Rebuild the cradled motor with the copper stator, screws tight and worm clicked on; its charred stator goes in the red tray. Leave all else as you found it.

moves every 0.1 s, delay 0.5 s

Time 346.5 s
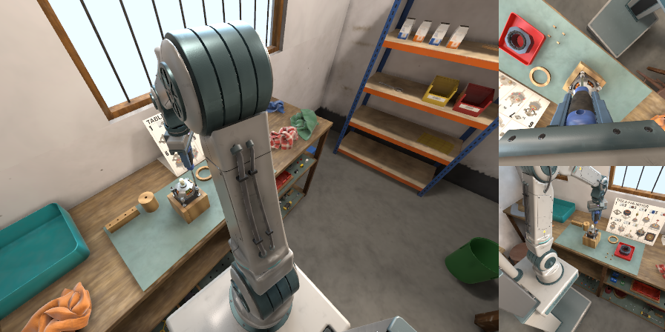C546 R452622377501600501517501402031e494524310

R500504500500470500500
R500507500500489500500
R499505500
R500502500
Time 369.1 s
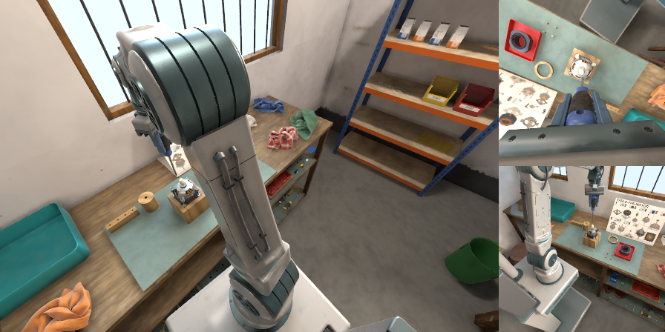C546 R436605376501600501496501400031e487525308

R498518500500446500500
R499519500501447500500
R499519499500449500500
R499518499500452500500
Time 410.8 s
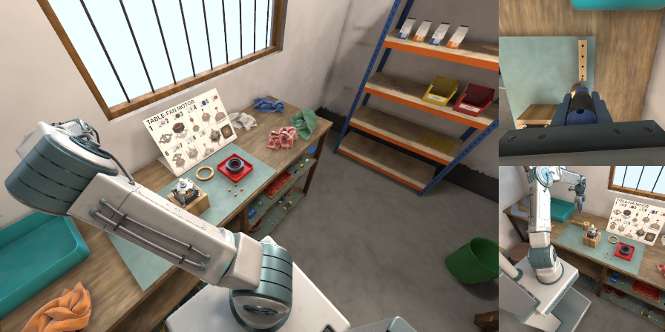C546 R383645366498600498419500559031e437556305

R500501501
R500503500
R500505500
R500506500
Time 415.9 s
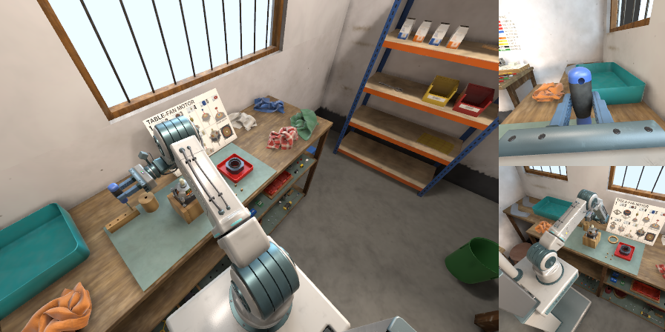C546 R381653364431509428428497569033e456583359

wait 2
R500494500
R500486500
R501474500
R501464500
R501458500
R504459502501500499500
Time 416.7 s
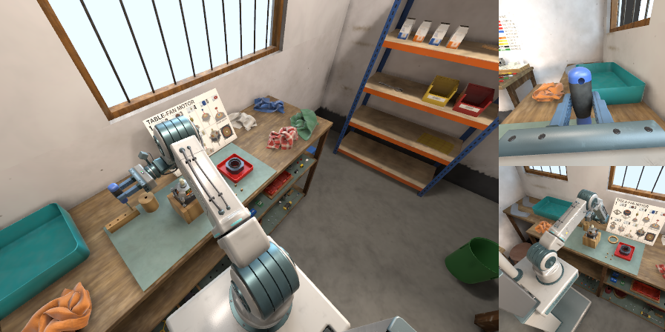C546 R381653364431509428428498569033e457583359

R513466508502500497500
R525475515504499495500
R537485523507499493500e515480495
R547493529510499491500e516482496
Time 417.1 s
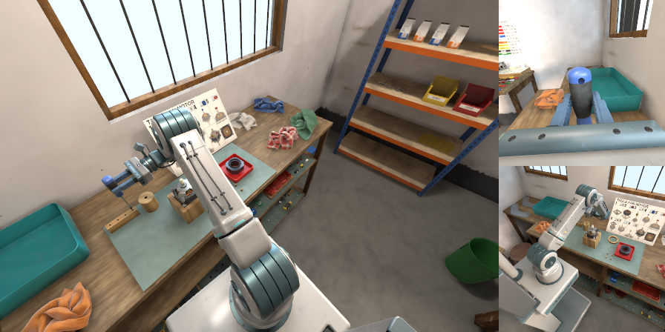C546 R381639364431509428428498569033e460572356

R552497531511499490500
R554498533511499489500
R554498534511500489500
R553499533510500490500
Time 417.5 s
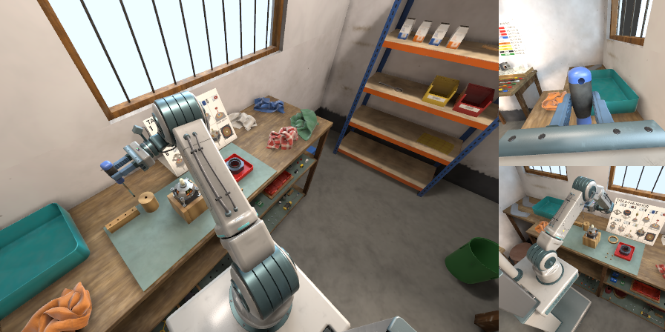C546 R391627371432519429428498569033e466562352

R548499529509499491500
R540499525508499491500
R528499518506499494500
R517499511504500497500
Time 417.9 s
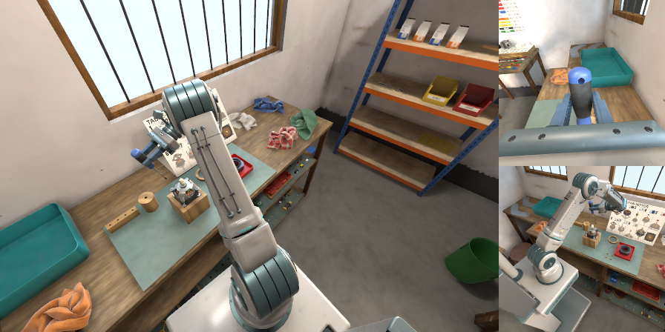C546 R415626385437541434427499569033e474556352

R508500505502500498500
hold
hold
hold
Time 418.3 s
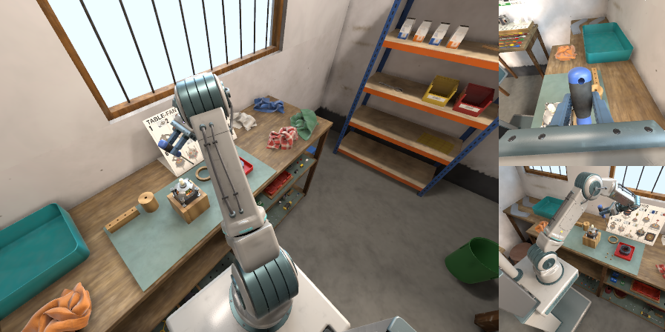C546 R432626395443556439427499568033e479554354

hold
R506506499502500498500
R514514499505500495500
R527524499510500490500e496492490
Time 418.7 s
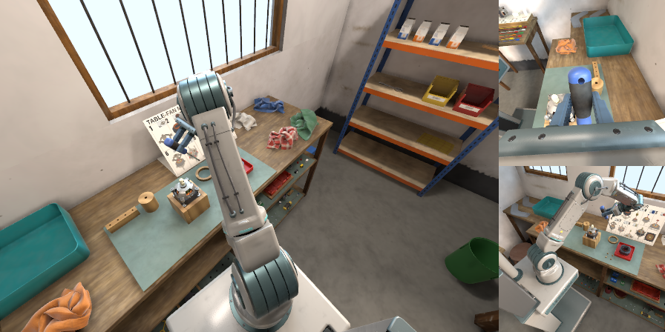C546 R434626397444558440427500568033e480554354

R538535500515499486500
R545541500517499483500
R548542500518499482500
R549542501519500481500
R550543501519500481500
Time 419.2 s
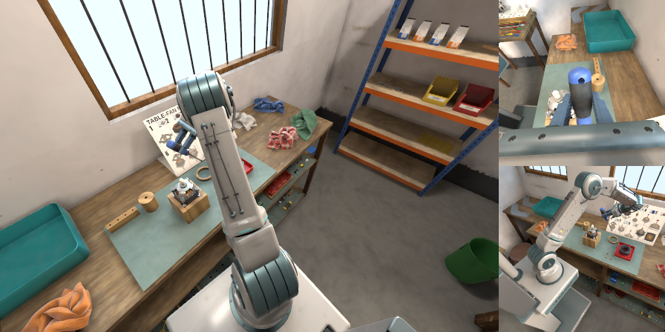C546 R438630396447564444427500568033e479552351

R549542501519499481500
R548541501518499482500
R542537501516500484500
R534534501513500487500
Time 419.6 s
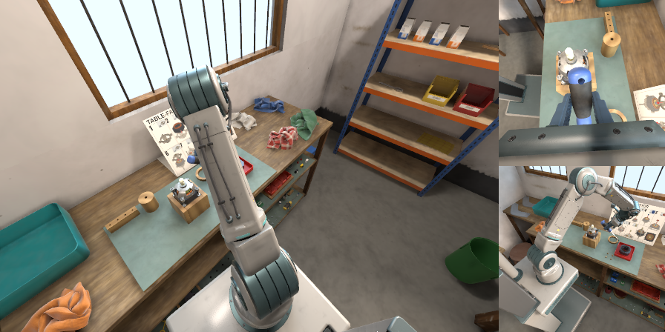C546 R460650397469589466426501568033e477547345

R523530501509500491500
R513526500505500495500
R505521500
R501516500501500499500
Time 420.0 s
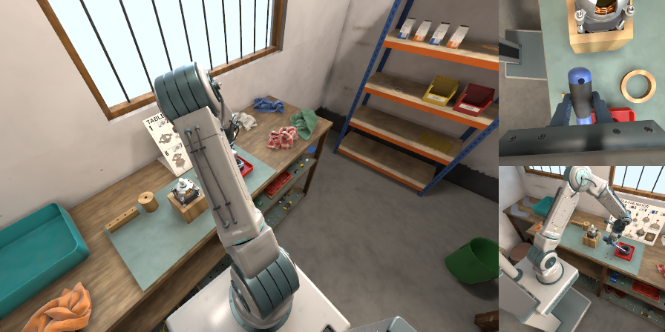C546 R478666397491599487426502568033e474547343

R500511500
R500506500
hold
R500500500
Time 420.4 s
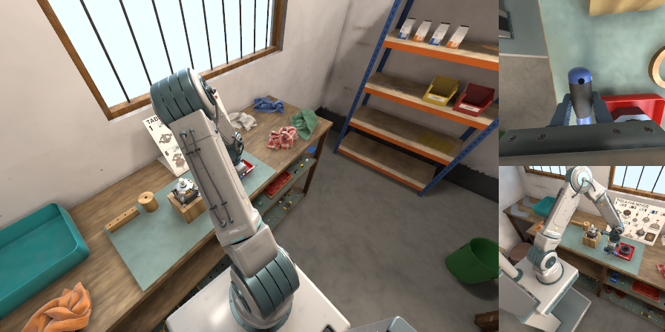C546 R487679397502600498427503568033e472551346

hold
hold
R500502500
R500504500
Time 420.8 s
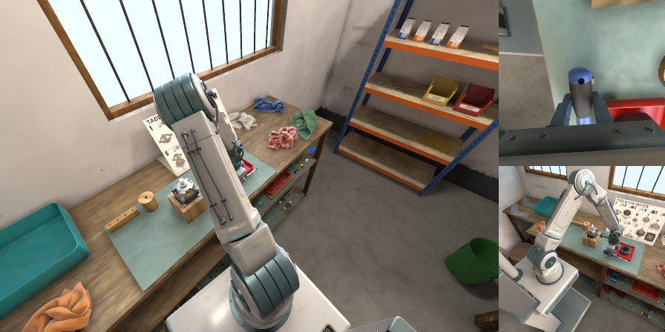C546 R487683397503600499426503568033e471553348

R500507500501500500500
R500510500502500501500
R500511499
R500510500
R499508500
R500505500
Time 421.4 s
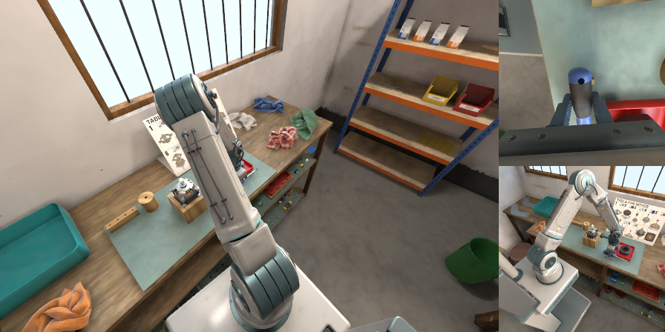C546 R487684397503600500427502568033e471554349

R501503500
R501502500
hold
R500501499500500500518
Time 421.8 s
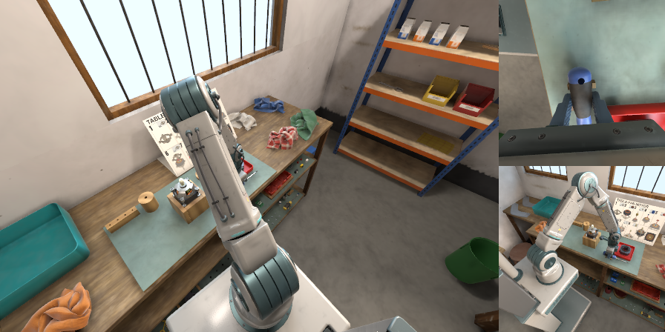C546 R487689397502600501426501568033e472556352

hold
hold
hold
hold
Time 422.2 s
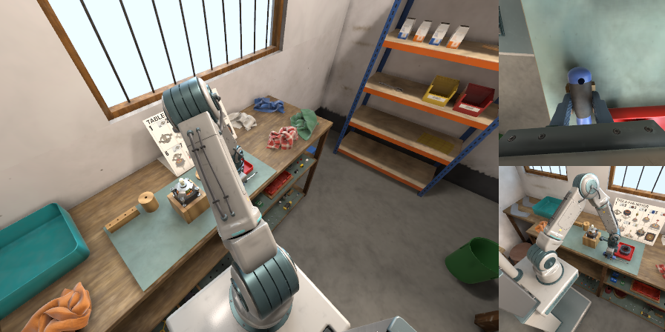C546 R487690397502600501427501568033e472557352

hold
R500496500
R500491500
R500484500e496491490
R501477500
R501471498
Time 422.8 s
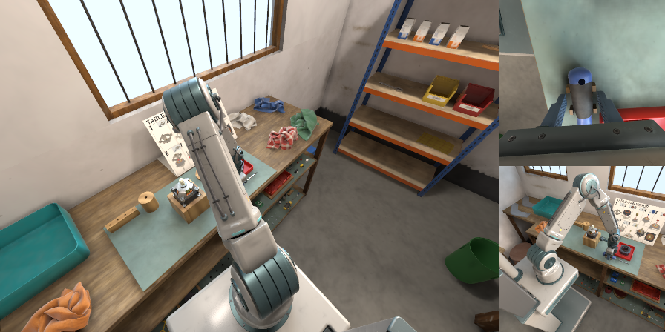C546 R487690397502600501427501568051e472557352

R504465497
R507459494
R509456492
R510460491
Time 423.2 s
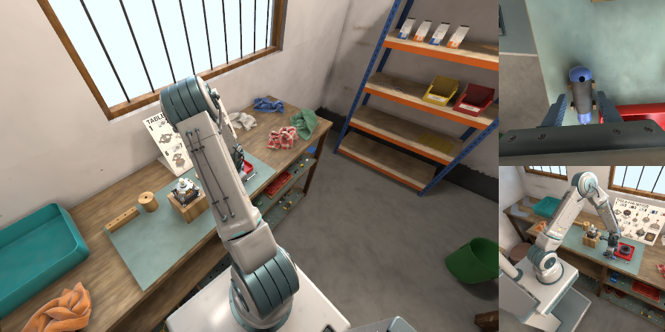C546 R487685397502600501427501568051e472553348

R509467492
R506477495
R503486498
R501494499
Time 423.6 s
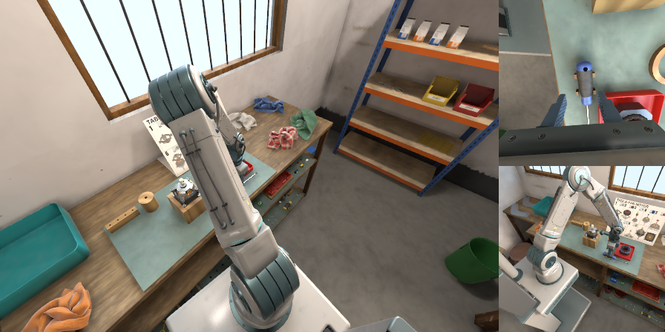C546 R489669395502600501427501568051e474542337

hold
hold
hold
hold
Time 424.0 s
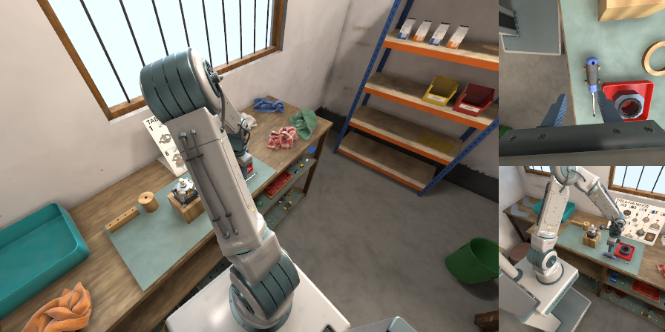C546 R492656392502600501427501568051e478536330

hold
hold
hold
hold
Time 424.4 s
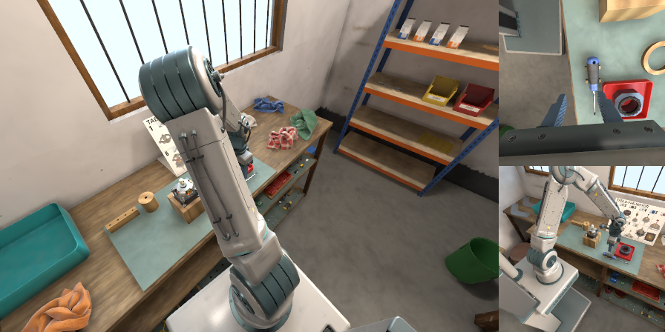C546 R493655392502600501427501568051e478536330

hold
hold
hold
hold
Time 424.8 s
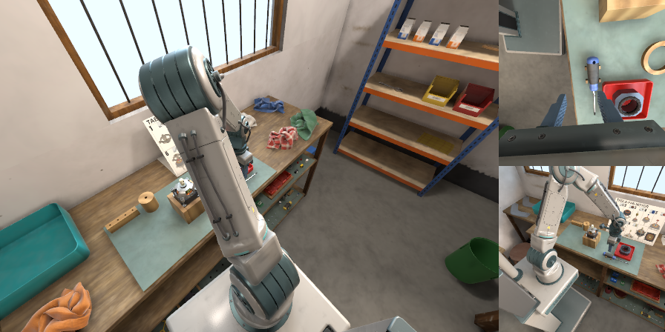C546 R493655392502600501427501568051e478536330

hold
hold
hold
hold
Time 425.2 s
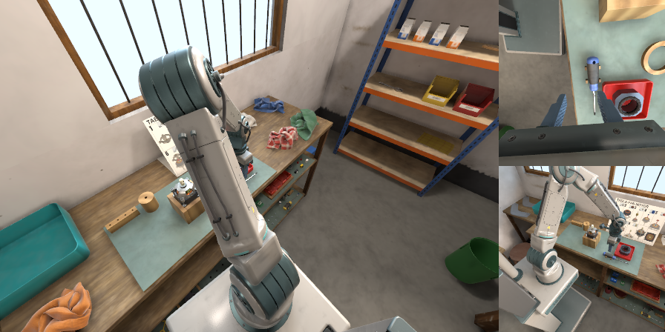C546 R493655392502600501427501568051e478536330

done
